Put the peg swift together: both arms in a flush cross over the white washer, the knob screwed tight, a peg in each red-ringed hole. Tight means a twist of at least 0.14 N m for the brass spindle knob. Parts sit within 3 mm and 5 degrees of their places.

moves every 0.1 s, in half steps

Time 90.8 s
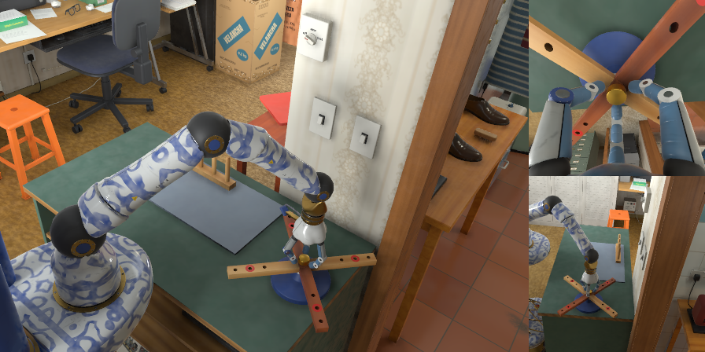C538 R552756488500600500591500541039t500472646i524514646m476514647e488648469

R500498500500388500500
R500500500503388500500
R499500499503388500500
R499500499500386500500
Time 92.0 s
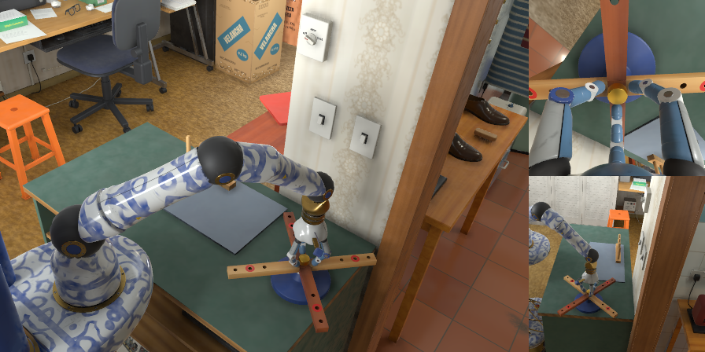C538 R553756488500600500407500536039t500472646i524514646m476514647e495651450

R500500500501432501500
R500500500501474499500
hold
R499500501500500500500
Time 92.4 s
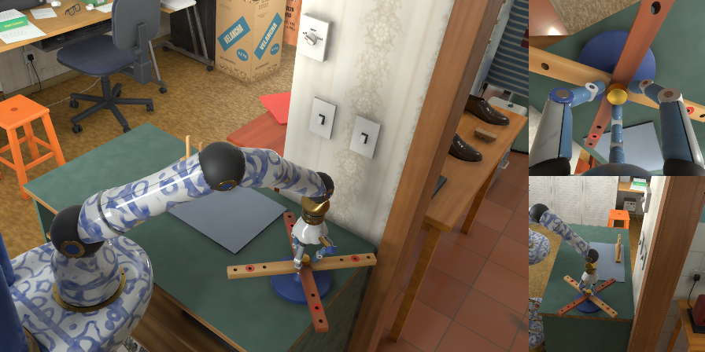C538 R553756488500600500400500496039t500472646i524514646m476514647e495652448

hold
hold
R500500500500502500500t500502500i498499500m502499500
R500500500500506500500t500508500i493497500m504498500
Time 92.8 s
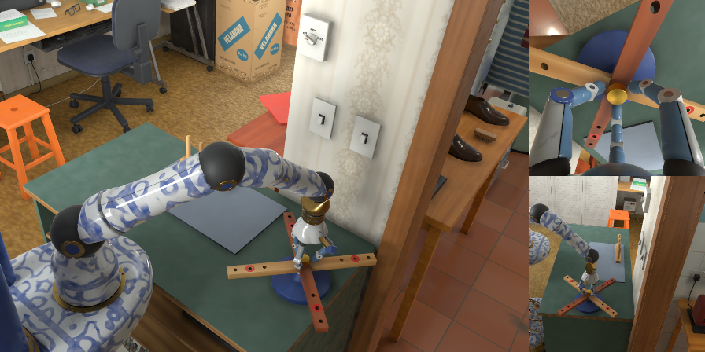C538 R553756488499600500400499497038t500473646i524513646m477513647e496652448

R500500500500510500500t500510500i491495500m504498500
R500498500500518500500t500504500i496498500m504498500
R500500500500552500500i501501500m504497500
R500502500500588500500t500499500m505497500
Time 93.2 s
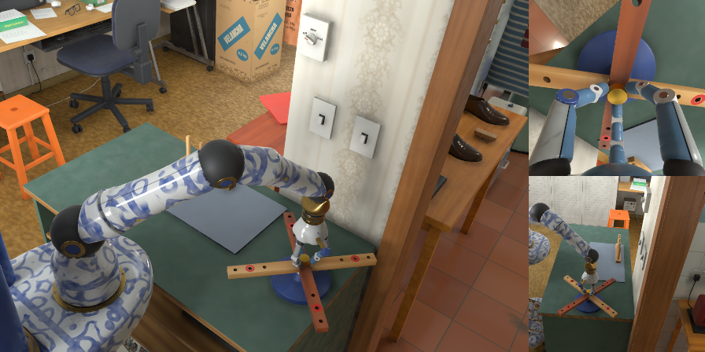C538 R553756488500600500401500516029t500478647i521511647m480512647e495652449

R499502501497604500500t500510497i487494495m510494496
R499502499497610500500t500519492i477487489m519489489
R499500499499610501500t500525487i471483482m525484482
R500500500499610501500t500523488i474485484m523484484
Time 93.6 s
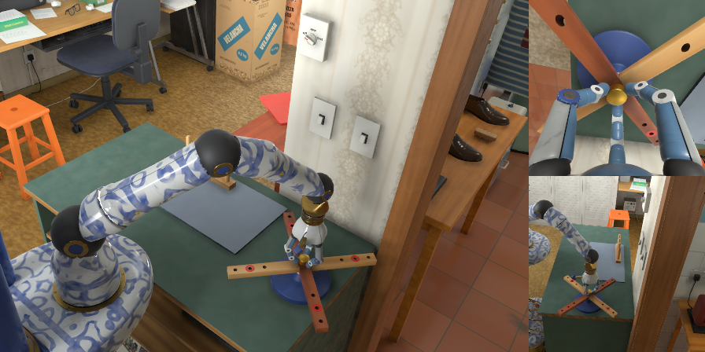C538 R553757488499600500449500586025t500479647i518510646m483511646e493650455

R500498500499608501500t500520490i477486486m521485485
R499498501499608499500t500519491i478486487m520486487
R499498501499610499500
R499498501499610501500t500519491i479487488m519486488
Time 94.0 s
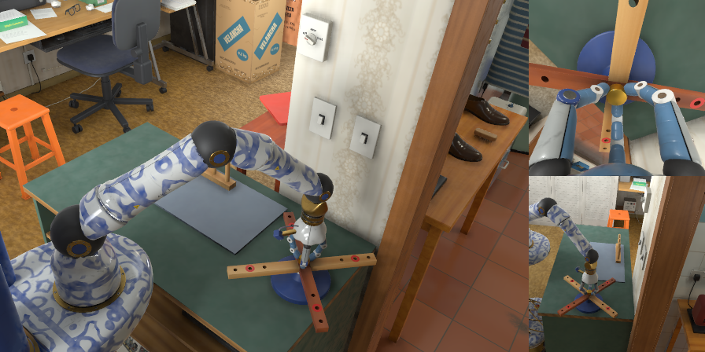C538 R553757488500600500525500597025t500479647i518510646m483511646e491649461

R500498500499610501500
R500498500499608501500
R499498501497608500500t500518491i480487488m519486488
R499498501497610500500
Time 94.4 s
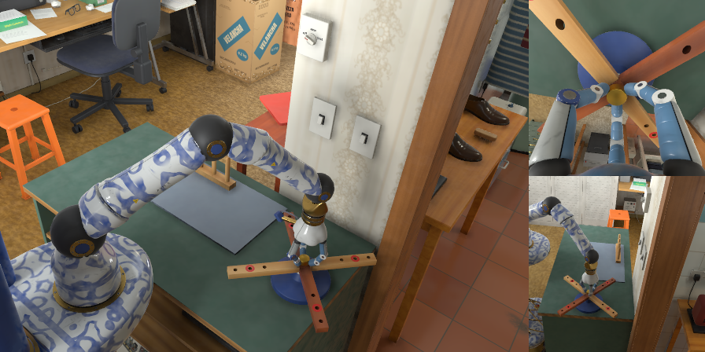C538 R553757488499600499586501550025t500479647i518510646m482510646e489649467

R499498501499610499500m518486488
R499498501500610500500
R499498501499608501500
R499498501499608501500t500519490i480486488m520486487
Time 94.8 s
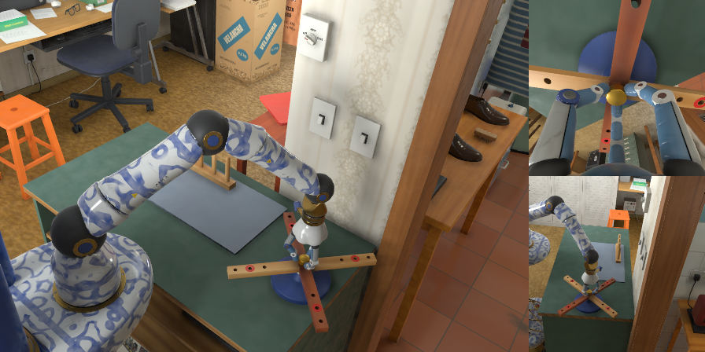C538 R553757488499600500597501474025t500479647i517511646m482510646e486650473

R499498501497610500500
R499498501497606500500
R499498501500582500500t500520490i480484487m520484486
R499498501500554500500
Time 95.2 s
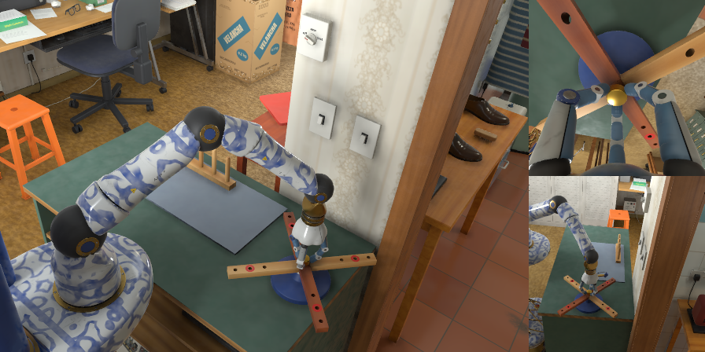C538 R552757487499600500560501420025t500480646i518511646m482511646e484651478

R499498501500540500500
R499498501499538501500i479484487m521484486
R499498501499538501500
R499498501500536500500
